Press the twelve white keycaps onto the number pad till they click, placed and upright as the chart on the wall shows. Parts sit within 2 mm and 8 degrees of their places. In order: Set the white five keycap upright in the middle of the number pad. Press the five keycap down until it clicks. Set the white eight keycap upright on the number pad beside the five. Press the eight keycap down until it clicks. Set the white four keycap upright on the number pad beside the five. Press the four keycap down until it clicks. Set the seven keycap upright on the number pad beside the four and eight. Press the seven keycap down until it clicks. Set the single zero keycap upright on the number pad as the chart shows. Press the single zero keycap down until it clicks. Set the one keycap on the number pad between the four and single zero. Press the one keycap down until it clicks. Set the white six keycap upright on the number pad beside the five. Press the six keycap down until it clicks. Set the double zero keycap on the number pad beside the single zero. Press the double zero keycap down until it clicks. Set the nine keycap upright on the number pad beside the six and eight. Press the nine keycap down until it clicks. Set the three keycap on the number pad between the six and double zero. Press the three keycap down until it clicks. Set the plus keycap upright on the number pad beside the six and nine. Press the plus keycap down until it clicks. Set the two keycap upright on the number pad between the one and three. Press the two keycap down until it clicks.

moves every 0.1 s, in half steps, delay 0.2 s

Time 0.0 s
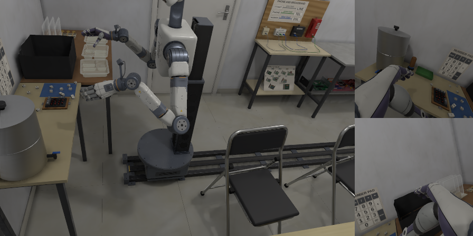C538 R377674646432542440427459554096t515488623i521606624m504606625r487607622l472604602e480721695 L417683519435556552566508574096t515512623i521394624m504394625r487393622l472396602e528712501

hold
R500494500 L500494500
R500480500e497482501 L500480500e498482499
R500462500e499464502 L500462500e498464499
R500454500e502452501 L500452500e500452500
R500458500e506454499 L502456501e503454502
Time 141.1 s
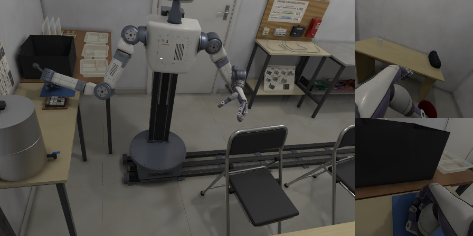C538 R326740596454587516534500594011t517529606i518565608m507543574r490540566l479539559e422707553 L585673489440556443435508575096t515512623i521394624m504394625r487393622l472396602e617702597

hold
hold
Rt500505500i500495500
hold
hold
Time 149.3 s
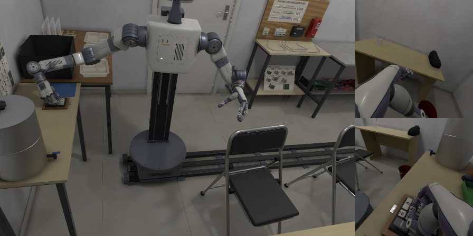C538 R354735553546587515531500405004t518532606i519558608m507544573r490540565l479539558e389684609 L585673489440556443435508575096t515512623i521394624m504394625r487393622l472396602e617702597

R500502500500514500500m500500497r500500497l500500498
Rm500500497l500500498
Rm500500497r500500497l500500498
hold
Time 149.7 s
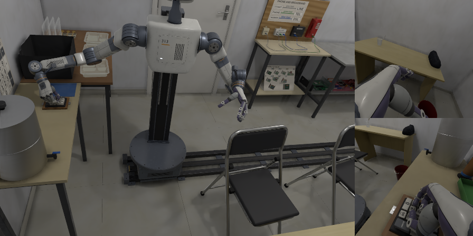C538 R354735554547587512525500403003t518533606i519559608m507544570r490540562l479539556e391685611 L585673489440556443435508575096t515512623i521394624m504394625r487393622l472396602e617702597

Rm500500497r500501497l500501498
Rt500503499i500497499m500500499r500500499l500500499
Rt500499500i500499500m500500501r500500501l500500501
Rt500498500i500502500m500500502
Rt500498500
hold
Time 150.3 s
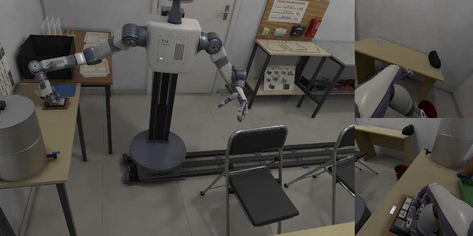C538 R354735553547587512524500403004t518533607i519559608m507544566r490540559l479540553e391685611 L585673489440556443435508575096t515512623i521394624m504394625r487393622l472396602e617702597

hold
R502498501
R500494500
R500492500i500501500
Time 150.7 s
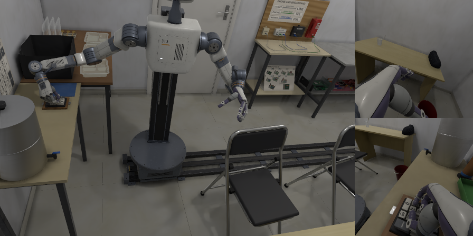C538 R354735553547587512524500403005t518532606i519560608m507544567r490540560l478540554e391685611 L585673489440556443435508575096t515512623i521394624m504394625r487393622l472396602e617702597

Rt500501500i500502500m500500503r500500502l500500502
Ri499501500m500500505r500500504l500500503
Rt499501500m500500505r500500504
Rm499500504
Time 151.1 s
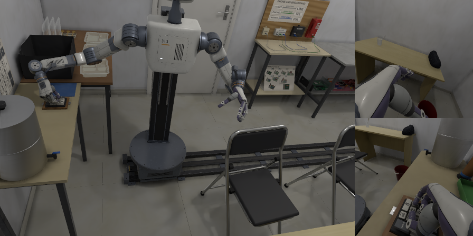C538 R354734553547587512524500403007t518531607i519561608m507544568r490540560l478540555e391685611 L585673489440556443435508575096t515512623i521394624m504394625r487393622l472396602e617702597

Rt499505500i500495500r500500503l501499503
R502500501t500505500
R504502501i500495500m500500501
R504508501i500497500
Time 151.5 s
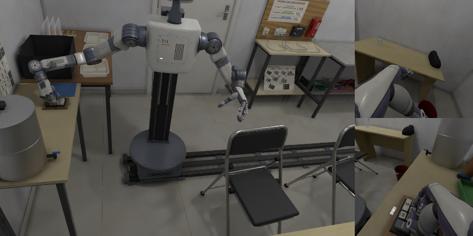C538 R354734553547587512524500403005t517533606i518561608m506543574r490540565l479539558e391685611 L585673489440556443435508575096t515512623i521394624m504394625r487393622l472396602e617702597

R502516501t500501500
R500520500t500501500
R499522502t500498500i501498499r500500499l500500499
R499522502t500501499i501496499m500500498r500500497l500500498
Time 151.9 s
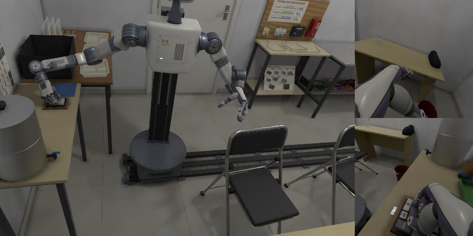C538 R355735554547587512524500403000t518537606i519556608m506543574r490540566l479539560e392686611 L585673489440556443435508575096t515512623i521394624m504394625r487393622l472396602e617702597

R499520502501502498500t500503498i501495498m500500497l500500497
Rm500500497r500500497l501500497
Rm500500497r500500497
Rt498503500i500499500m500500497l501501497
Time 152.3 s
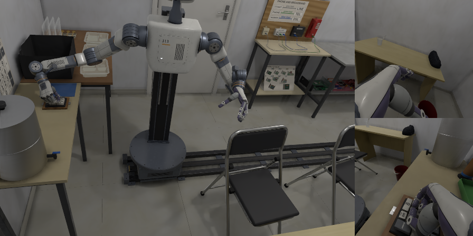C538 R355736553547587511524499403000t520537604i520553605m506543573r491540564l479539558e391686610 L585673490440556443435507575096t515512623i521394624m504394625r487393622l472396602e617702597

R499510504t498500501i499502501r500500498l500500499
R499496504t497492504i498512503m500500501r500500501l500500501
R502476504t498481505i497521503m500499503l500500503
R507452504502504497500t497479504i497523502m500499504r500499503l500500503
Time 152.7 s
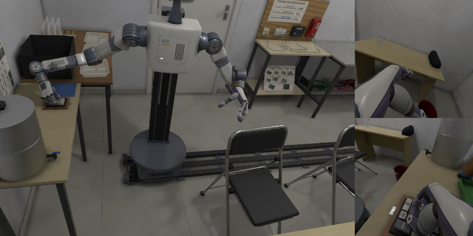C538 R355736553547588511524499403000t520539603i520552605m506543569r490540562l479539555e392686611 L585673490440556443435507575096t515512623i521394624m504394625r487393622l472396602e617702597

R516434505501508496500t498484500i498516500m500500502r500500502l500500503
R527424510502512494500t498492499m500501503r500500502
R539420514502518489500m500501502
R552418520502524487500t500499500
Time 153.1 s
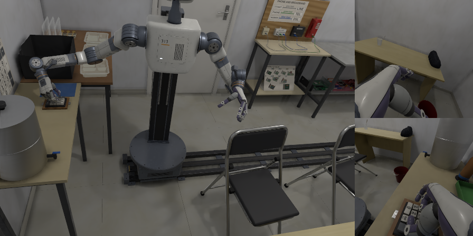C538 R356728554549587510521500402025t516519608i516575608m506542573r491540564l479539558e393685614 L584673489440556443435508575096t515512623i521394624m504394625r487393622l472396602e617702597

R566424524501528484500e552508563
R576432526501530484500
R580444528500530481500
R580458528499530483500
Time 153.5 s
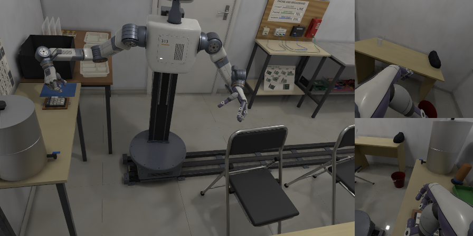C538 R366713557556583503507500400030t516516607i516578608m506543574r490540566l479539559e400686625 L584673489440556443435508575096t515512623i521394624m504394625r487393622l472396602e617702597

R568472523498526484500
R556484520499520487500
R537492512498514492500
hold
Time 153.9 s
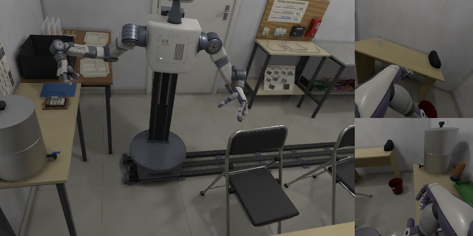C538 R381703562564577492487500401030t516516607i516578608m506543574r490540566l479539560e415689636 L585673489440556443435508575096t515512623i521394624m504394625r487393622l472396602e617702597

hold
hold
hold
hold
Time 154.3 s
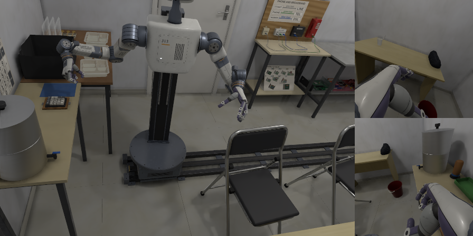C538 R386702563566574487480500402030t516516607i516578608m506543574r490540566l479539560e421691638 L585673489440556443435508575096t515512623i521394624m504394625r487393622l472396602e617702597

hold
hold
hold
hold
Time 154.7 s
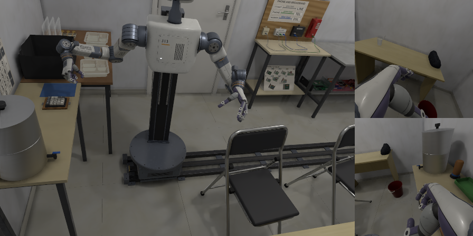C538 R386702563566574487481500402030t516516607i516578608m506543574r490540566l479539560e421691638 L585673489440556443435508575096t515512623i521394624m504394625r487393622l472396602e617702597

hold
hold
hold
hold
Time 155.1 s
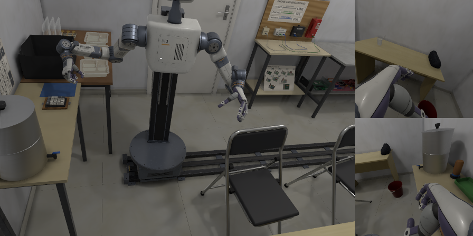C538 R386702563566574487481500402030t516516607i516578608m506543574r490540566l479539560e421691638 L585673489440556443435508575096t515512623i521394624m504394625r487393622l472396602e617702597

done
